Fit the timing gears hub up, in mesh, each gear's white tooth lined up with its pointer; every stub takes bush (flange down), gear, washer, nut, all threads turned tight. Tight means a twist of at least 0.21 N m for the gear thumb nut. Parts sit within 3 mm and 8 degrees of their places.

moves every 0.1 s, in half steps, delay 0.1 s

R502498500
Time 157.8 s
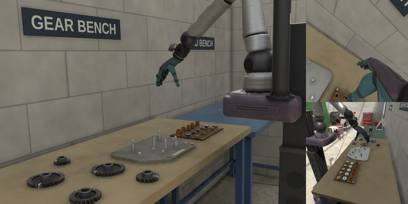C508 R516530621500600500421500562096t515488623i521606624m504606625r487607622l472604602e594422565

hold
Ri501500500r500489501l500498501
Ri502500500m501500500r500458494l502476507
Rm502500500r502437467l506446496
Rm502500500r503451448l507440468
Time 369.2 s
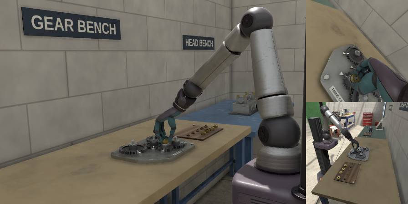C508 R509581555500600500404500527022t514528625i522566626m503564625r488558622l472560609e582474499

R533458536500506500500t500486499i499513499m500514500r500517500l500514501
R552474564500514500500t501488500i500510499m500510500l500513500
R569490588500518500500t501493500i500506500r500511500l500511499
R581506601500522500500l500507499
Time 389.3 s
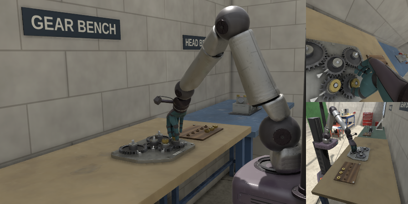C508 R516581568500600500476500597038t511517625i521570625m504569626r488570622l472573609e556476479

R547498470t502502500
R570498500t500499500
R571502522t499498500
R541502539m499492498
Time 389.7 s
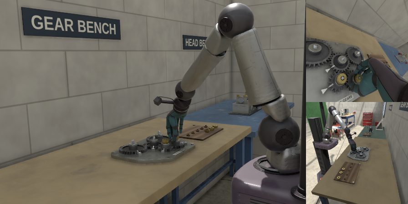C508 R519581563499600501476499597034t516525624i521570625m504576627r488571622l472573609e560474474

R504502546i499494499
R457498531i500497500m500499500
R436500506m500501500
R440498473
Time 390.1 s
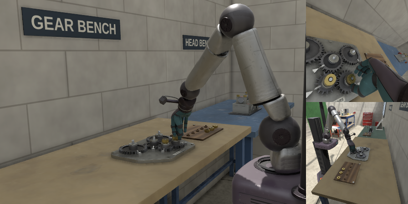C508 R522581569500600500477500597033t513521624i521569625m504569625r488570622l472573609e559475480

R458498451t508508500
R505498455t506509500
R547498470t501502500
R569498502i500501500
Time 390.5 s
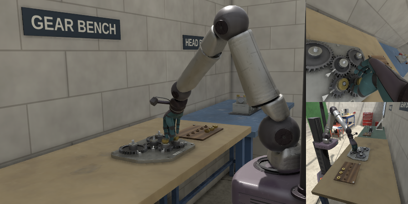C508 R514581563500600500476500597030t516524624i521569625m504570625r488571622l472573609e556476475

R571500524
R541502539t499499500m500492498
R508500545i498495499
R480500521m500499500
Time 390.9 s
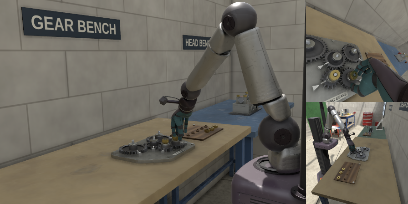C508 R524581566500600500476499597032t516524624i521572626m504570625r488570622l472573609e562474477

R475498491i500499500
R485498478m500501500
Rt502502500
hold
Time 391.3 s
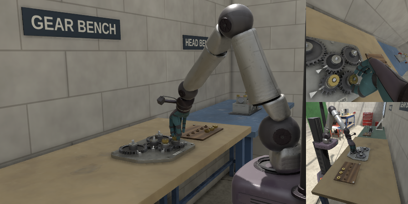C508 R520581567500600500476500597032t514523624i521570625m504569625r488570622l472573609e559475478

hold
hold
Rt500505500i500495500m500496500r500495500l500495500
hold
Rt500505500i500495500m500496500r500495500l500495500
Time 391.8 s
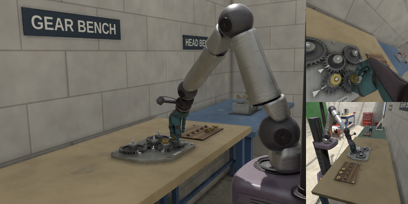C508 R520581566500600500477500597029t515525624i521568625m504569625r488569622l472571609e559475477

Rt500500499i500499500m500496501r500495500l500495500
Rt500499500m500496501r500495500l500495500
Rm500495500r500495500l500494500
Rm500494500r500495500l500494500
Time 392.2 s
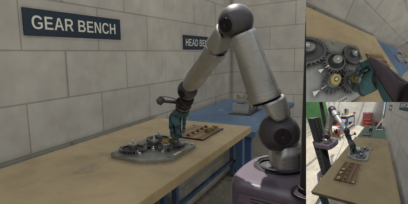C508 R520581566500600500477500597024t515526624i521566626m504564626r488562622l472564609e559475477

Rt500507499i500495499m500497499r500497500l500497500
Rt501518495i500490497m500495497
Rt502526491i499486496m500493496
hold
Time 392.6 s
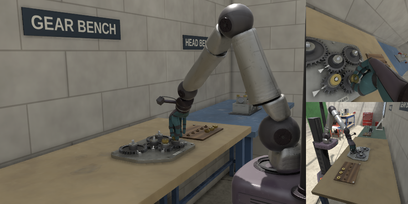C508 R520581566500600500477500597020t515528624i521564625m504562626r488558622l472559609e559475477

Rt502524492i499485496m501491497r500499500l500499500
Ri499485495
hold
R504498500500506500500
R504498500500514500500
R504498500500526500500
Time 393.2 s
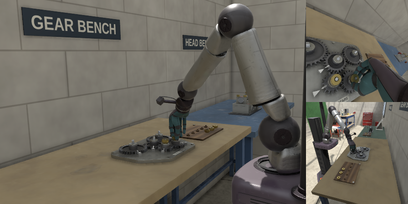C508 R520581566500600501478499598019t515529624i521564626m504561626r488557622l472558609e559475477

R504498500500538500500t503528490i499484495m501490496
R502498500500544500500t505531488i499482494m500489495
R502498500500548500500t506534486i499480493m500488495
R502498500500548500500
